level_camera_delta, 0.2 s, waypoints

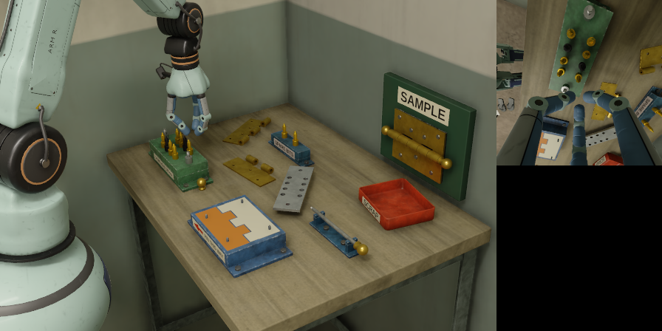R -164 606 1274, 0 100 0, 95 0 30, 15, tips 0 -15 147, 13 8 146, -13 8 146. Base. Camera 728, -3 49 87, 100 6 0

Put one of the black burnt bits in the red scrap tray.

R458500523500488501489t500501500i500499500m501500500 B500500500
